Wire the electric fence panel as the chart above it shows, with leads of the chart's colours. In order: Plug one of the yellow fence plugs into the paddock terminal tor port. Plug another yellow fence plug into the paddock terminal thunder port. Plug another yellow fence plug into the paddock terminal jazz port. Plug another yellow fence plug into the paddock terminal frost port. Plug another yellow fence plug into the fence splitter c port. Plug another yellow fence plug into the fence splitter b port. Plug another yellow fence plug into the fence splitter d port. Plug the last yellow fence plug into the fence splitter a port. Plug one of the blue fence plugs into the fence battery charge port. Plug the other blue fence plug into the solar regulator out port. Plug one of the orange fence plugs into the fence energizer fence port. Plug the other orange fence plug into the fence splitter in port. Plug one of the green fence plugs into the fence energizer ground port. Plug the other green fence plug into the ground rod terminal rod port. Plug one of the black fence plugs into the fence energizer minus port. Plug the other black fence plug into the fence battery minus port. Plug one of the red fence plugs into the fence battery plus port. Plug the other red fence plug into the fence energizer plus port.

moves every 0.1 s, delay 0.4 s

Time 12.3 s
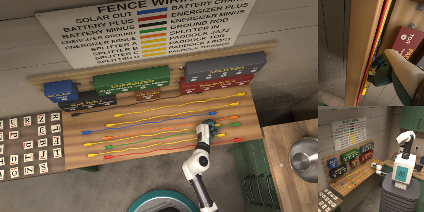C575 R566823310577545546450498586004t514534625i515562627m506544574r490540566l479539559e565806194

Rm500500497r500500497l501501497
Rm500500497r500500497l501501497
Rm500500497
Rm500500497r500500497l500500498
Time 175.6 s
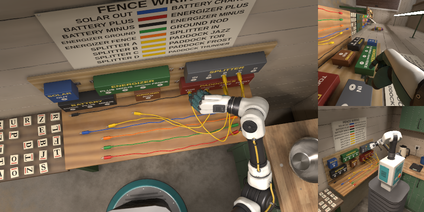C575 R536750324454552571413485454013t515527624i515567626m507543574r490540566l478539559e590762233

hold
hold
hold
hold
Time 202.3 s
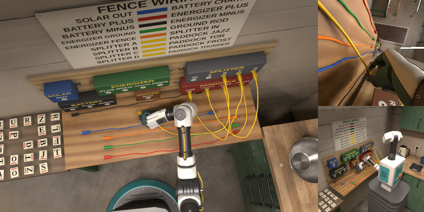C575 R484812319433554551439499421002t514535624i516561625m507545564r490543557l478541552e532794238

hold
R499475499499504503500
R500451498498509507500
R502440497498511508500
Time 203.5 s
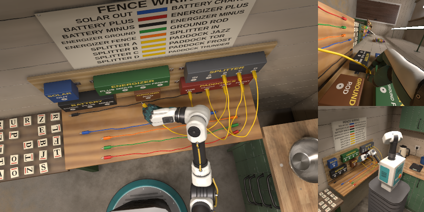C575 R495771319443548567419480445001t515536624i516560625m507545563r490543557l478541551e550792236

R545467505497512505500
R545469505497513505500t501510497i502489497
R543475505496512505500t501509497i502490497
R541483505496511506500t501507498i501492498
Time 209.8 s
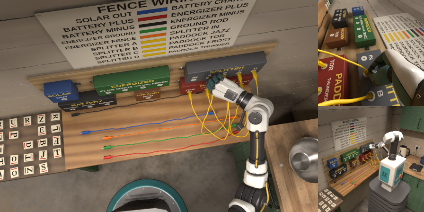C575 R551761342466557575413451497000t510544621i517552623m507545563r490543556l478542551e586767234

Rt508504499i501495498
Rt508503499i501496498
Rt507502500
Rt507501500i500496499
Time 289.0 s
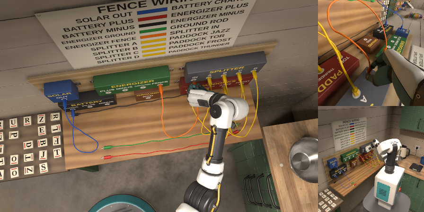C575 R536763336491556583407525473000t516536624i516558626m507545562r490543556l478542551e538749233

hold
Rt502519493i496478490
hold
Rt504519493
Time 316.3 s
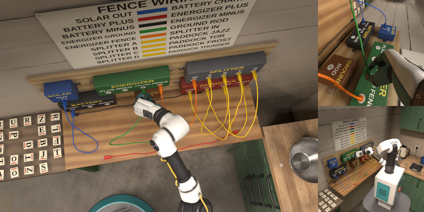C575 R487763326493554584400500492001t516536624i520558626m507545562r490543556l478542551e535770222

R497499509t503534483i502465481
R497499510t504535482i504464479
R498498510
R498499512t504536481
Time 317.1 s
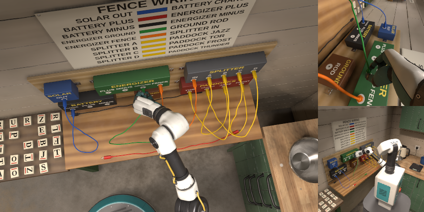C575 R487762328493554584400500491000t518536624i516557626m507545563r490543556l478542551e531771225

hold
R499500505t501533484i507467482m500500499
R500500501t500525489i505474487
R500500500t499520492i504479491
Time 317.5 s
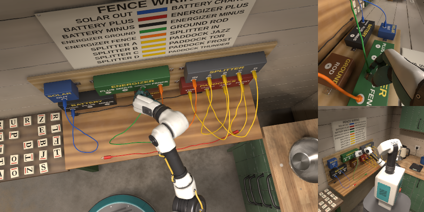C575 R486762329492554584400500491000t519535624i516556625m507545563r490543556l478542551e530771226

R500500499t499517494i503482493
R500500498t499515495i503485494
R500500498t499513496i502487495
R500499498t500512497i502488496
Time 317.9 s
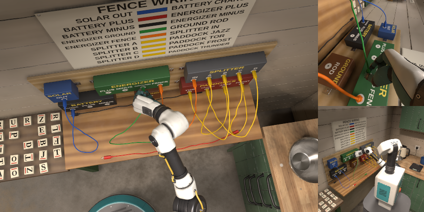C575 R487762329493554584400500491001t518535624i516557625m507545562r490543556l478542551e531771225

Rt501511497i502489496
Rt501510497i502490497
Rt501509497
hold
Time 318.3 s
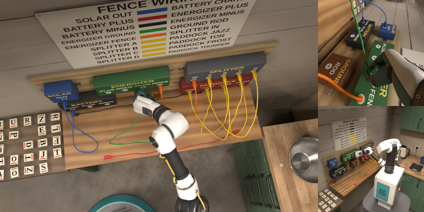C575 R487763328493554584400500491002t516534624i516557626m507545562r490543556l478542551e533771224

Rt501508498i501490497m500500501
Rt501506499i501492498
R499499499t500502499i500497499m499500500
R499499500t500499500i500501500m500500499
Rt500497500i500503500
R499498501t500495500i500505500
R499498500t500492500i500509499m500499505r500498504l501498504
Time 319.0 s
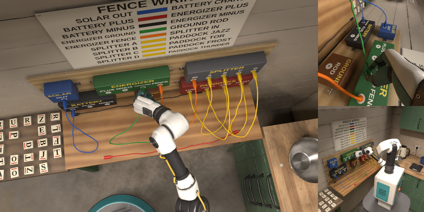C575 R487763328493554584400500491003t516534625i516558626m507545563r490543556l478542551e533771224

R499496497t499497500i499505499m500499504r500499503l500499503
R499485487500502499500t499499500m499499508r500498507l501498506
R500473476500504498500m500500504r500500504l500499503
R497466468501509497500i500499500r500500504l500500503
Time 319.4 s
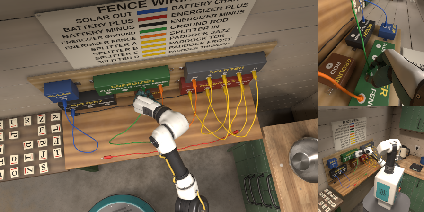C575 R487763329493554584400500492010t516529625i516564626m507545563r490543556l478542551e532771224

R495466464501514495500m500500502r500500502l500500502
R493470463500517494500r500500502
R494477465500518494500m499500502r500500502
R498489468500519494500m500500502r500500502l501500501
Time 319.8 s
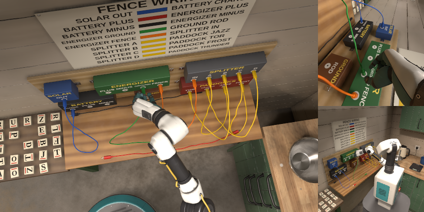C575 R488754321500554584400503498012t515528625i515567625m507544569r490541563l478540557e539766221

R502502470500520494500m500500502r500499501
R505518471499521495500m500500502r500499501
R508530473499521496500m500500502l500499501
R510539474499520497500
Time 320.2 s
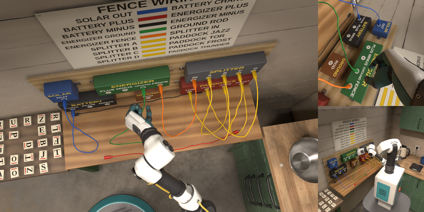C575 R488745306526552582403511523012t515528625i515566625m506543571r490541565l478540558e535771221

R511545475498520497500
R511548478498519498500
R510551481499517499500
R510552485500515501500
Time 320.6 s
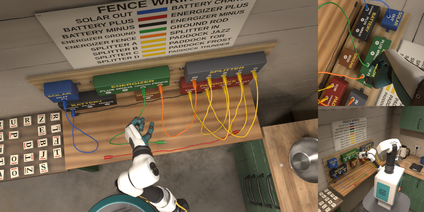C575 R492756294550550571415515550012t515528625i515566625m507543574r490540566l479539560e512791215

R509552490501513503500
R508553495503511505500
R506553499504510505500
R504550503504510505500
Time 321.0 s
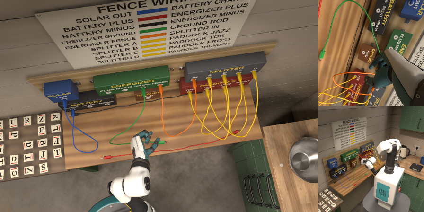C575 R498777286566551556429516569012t515528625i515566625m507543574r490540566l478539560e498804195

R503546507505511505500
R502543513506512503500
R500538515506511501500
R499522511504507501500
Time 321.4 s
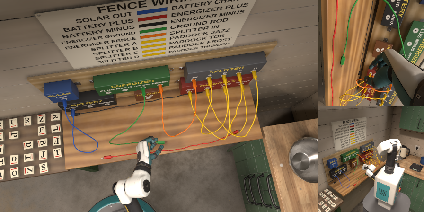C575 R502799285570553547440508580012t515528625i515566625m507543574r490540566l478539560e499806178

R499507504
hold
hold
hold
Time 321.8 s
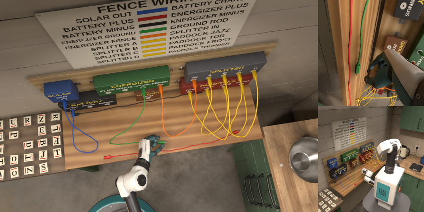C575 R503814290575553540453500588012t515528625i515566625m507543574r490540566l478539560e495807176

hold
R499505500
R499511500
R499513499
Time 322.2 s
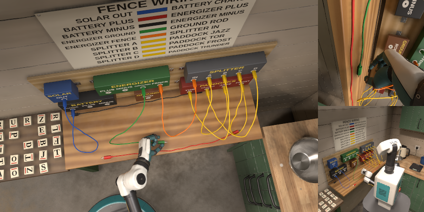C575 R503814290575553540453499588012t515528625i515566625m507543574r490540566l478539560e495807176

R499511500
R499506503
R499502507
R498500509
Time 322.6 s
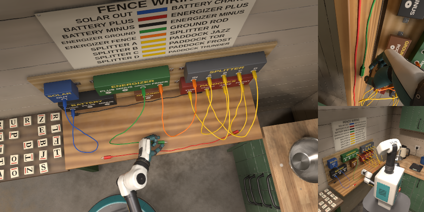C575 R503818290575553540453499588012t515528625i515566625m507543574r490540566l478539560e495807175

R498500508
R499499503
R499501499
R499505497
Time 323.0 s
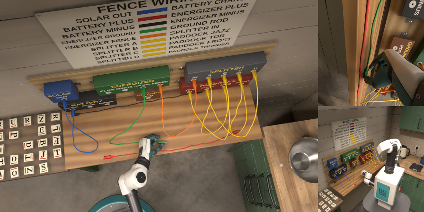C575 R503821292575553540453499588012t515528625i515566625m507543574r490540566l478539560e495807177

R499507498
R499505499
hold
Rt502500500
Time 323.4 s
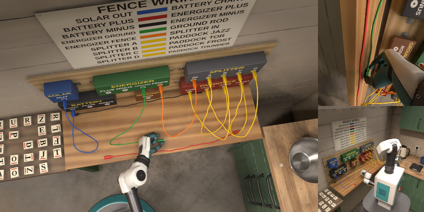C575 R502822293575553540453500588012t514528625i515566625m507543574r490540566l478539560e495807177

Rt502506500i501495500
hold
hold
Rt501506500i501493500
Rt501506500i501492500
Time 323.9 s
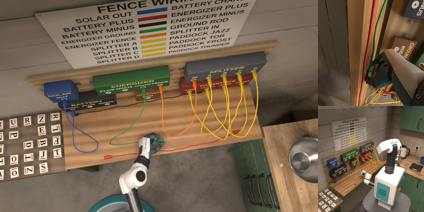C575 R502822293575552541453499588012t513528625i515566625m507543574r490540566l478539560e495807177

Rt501506499i501492499
Rt501503499
Rt502509497i502486496m500500499r500500499l501501499
Rt503516494i504479493m500500497r500500497l501500497
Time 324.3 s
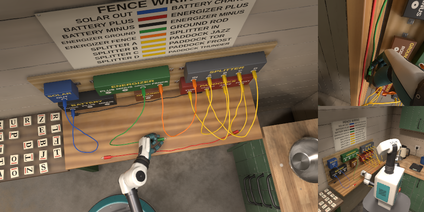C575 R502822293575552541453499588005t514534625i515564627m507543574r490540566l478539560e495807177

Rt503521492i505475490
Rm500500497r500500497l501500497
Ri502475490m500500497r500500497l501500497
Ri497478491m500500497
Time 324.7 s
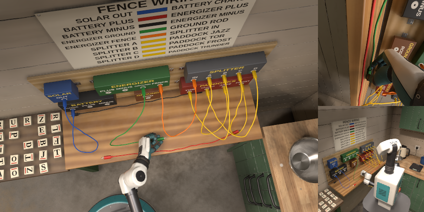C575 R502822293575552541453498588002t514536624i515562627m507543573r490540566l479539559e495807177

Rm500500497r500500497l500500498
Rm500500497r500500497l500500498
hold
Rm500500497r500501498l500501498
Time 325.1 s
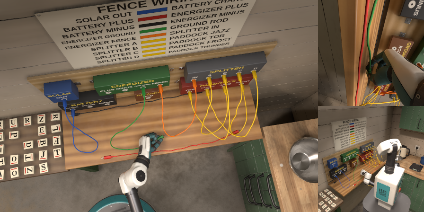C575 R502820294575551542453497588000t508541622i524557626m507543569r490540562l479539555e495807177

R501510497
hold
Rm500501498r499501499l500501499
hold
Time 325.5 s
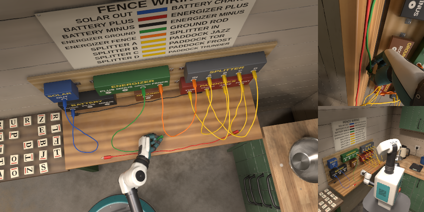C575 R502820293575551542453497588000t507542622i523557626m507543566r491540558l479539553e495807177

hold
R501507497t509513496r500501499
R501505497t504506499i498491497
R501504497t500499500i500501500r500500501
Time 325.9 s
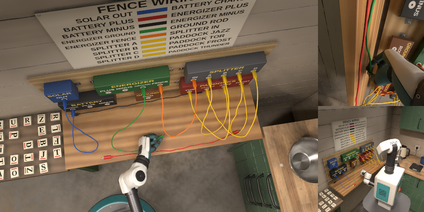C575 R502820293575551542452497588000t507542622i523557626m507544563r490541557l478541551e495807177

Rt500497500i500503500r500499501
Rt501496500i501504500
Rt504487501i499511500m500499504r500500502l500499502
Rt508485502i497512500m500499506r500498503l500498505
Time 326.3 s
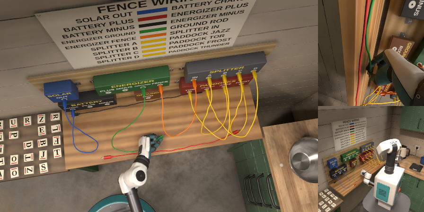C575 R502821293575552541453498588000t506540622i522558626m507544563r490542557l478541551e495807177

Rt507489502i494513500m500500506r500499506
Rt505496501i495511500m500500506
Ri494507499m500500506l501500502
Ri497499500r500500502l501500502
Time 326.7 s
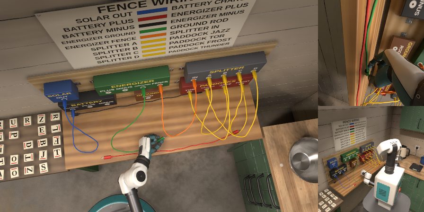C575 R502821292575553541453499588009t509530623i520564625m507543566r490541559l478540553e495807177

Rt501500500i500495500r500500502
Rr500500502l500500502
Rt501502500i501495500l500500502
R499498499500502500500i500496500
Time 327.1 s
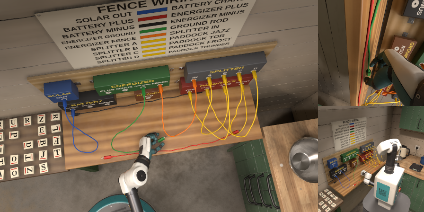C575 R503822293575553540453499588018t514525624i514574625m507543574r490540564l479539557e495807177

R499497499499503501500t500505499i500496499
R499501499t500501500i500498500
R499505499500501500500t501506499i501494499m500500499r500501499l500500499
R500505499t500499501i500500501m499500500r500501500l501500500
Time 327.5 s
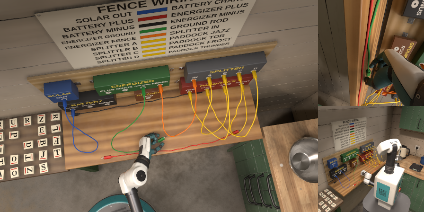C575 R503822292575553539454499589014t515527624i515568625m507543574r490540566l479539560e494807177

Rt502506499i501495499l500500499
Rt502511497i502488497m500500497r500500497l501501498
Rt503515495i503484495l501500497
Rt503516495i503483495m500500497l501501497
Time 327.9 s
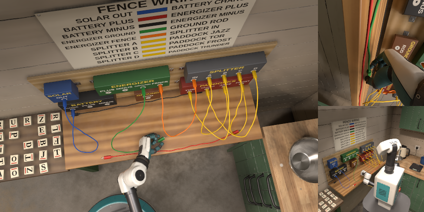C575 R502822292576553538456499590010t514530624i515566625m507543573r490540565l479539559e494807177

Rt502513496i503484495m500500497r500500497
Rm500500497l500500498
Rt502513496i503483494m500500497r500500497l500500498
R500503499i503482494m500500497r500500497l500500498
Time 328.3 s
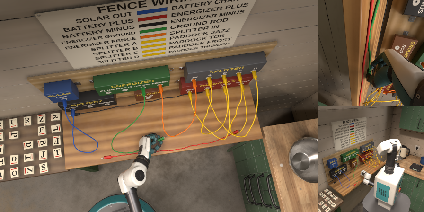C575 R503822292576553538456499590001t515537622i516562624m506543570r490540563l479539556e494807177

Rm500500497l500501498
Rt502514495m500500497r500501497l500501498
hold
Rt502515495m500501498l500501498
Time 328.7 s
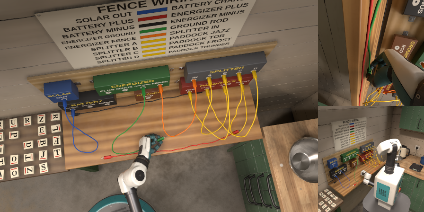C575 R502822292576553538456499590000t515537623i516562625m506543567r490540559l479540554e494807177

hold
Ri503482493r499501499l500501499
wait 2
R500501499
R500498499
R500496499
R500493499
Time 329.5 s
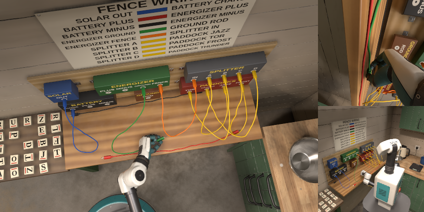C575 R502822292576553538456499590001t515537623i516561625m507544563r490542556l478542551e494807177

Rt501509497i501488496m500501499r500501500
Rt500504499i500493498
hold
Rt500505498
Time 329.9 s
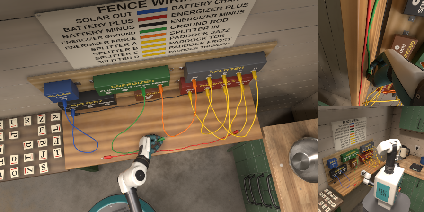C575 R503821292576554538456500590001t515537623i516561625m507544563r490542556l478542551e494807177

Rt500507498
hold
hold
hold
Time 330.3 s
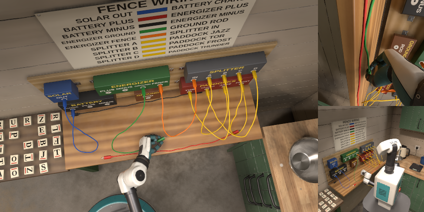C575 R503821292576554538456500590003t515535624i516561625m507545562r490543556l478542551e494807178

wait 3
R498491510
R497483519500499500500
R496478524501496499500t500508498i501492498
R497479524502492499500t500507498i501493498
R497479523503488498500
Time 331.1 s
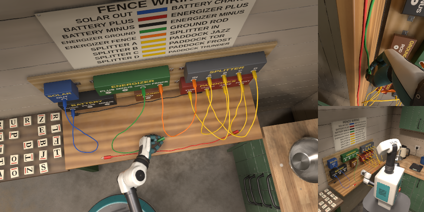C575 R503821292576554538456500590003t515535624i516561625m507545562r490543556l478542551e493807179

R497478521503485497500
R496479518501484496500
R494480516499483495500t500508498i501492498
R492482513497483494500t500507498i501493498
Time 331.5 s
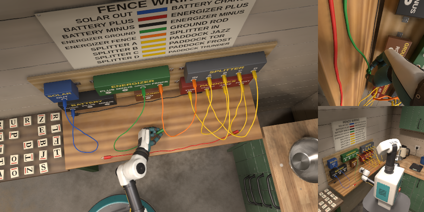C575 R501811304572551547447498585002t515536624i516561625m507545562r490543556l478542551e495806188

R491483510496484493500i501492498
R491484508495484491500t500506498
R490484506494484491500t500507497
R490485506494484491500t501510497i502490497
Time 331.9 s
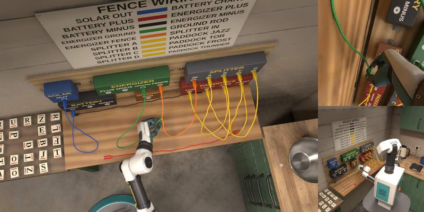C575 R499804311564548561430502572002t515536624i515561625m507545562r490543556l478542551e501803193

R491487505495484491500t501512496i502488496m500500501
R494490504495483492500t501513495i503486495
R496492503495483493500t501515495i503484494
R498495502496482494500t501517494i503482493
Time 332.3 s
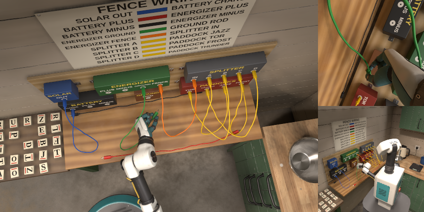C575 R495798315554545571417516553002t515536624i516561625m507545562r490543556l478542551e505801200

R499499501496482496500
R501501500497482497500
R502503500497482497500
R503504501497481497500
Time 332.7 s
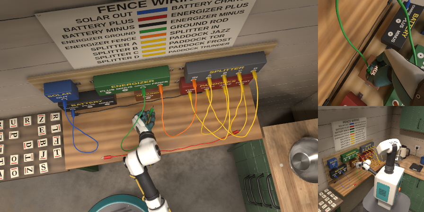C575 R492795317539545581409530527001t515537623i517560625m507545563r490543556l478542551e513796205

R502503503498482497500
R500504510499487498500
R498505516499492499500t502514495i502485495
R496503513t501508497i501491497r500501499
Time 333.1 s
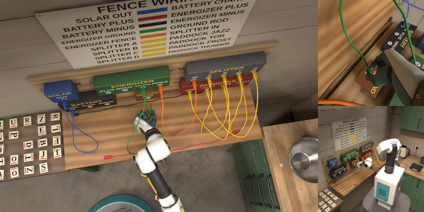C575 R493796318522546586407535504001t515537623i517560625m507545563r490543556l478542551e527788207

R497500505t501506498i500493498
hold
hold
hold
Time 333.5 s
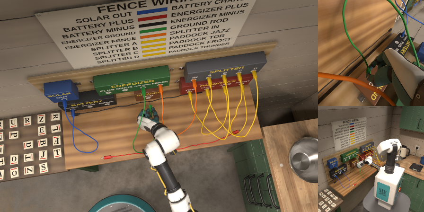C575 R492799323508547588408538488001t515537623i517560625m507545563r490543556l478542551e526786212

hold
R499498499
hold
hold
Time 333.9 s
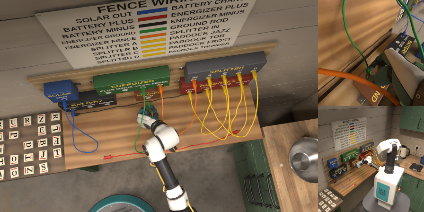C575 R492799323508548588408537488002t515536624i516561625m507545563r490543555l478542551e526786212

hold
hold
hold
R497497501495500499500
R496497503492501499500
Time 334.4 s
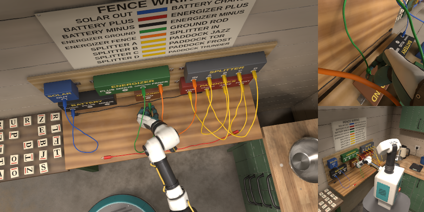C575 R492799323508548588408537488002t515536624i516561625m507545563r490543555l478542551e526786212

R496497505494501499500t500508497i502491497
R498498505t500507498i501492498
R499498504
R499498503
R498498503
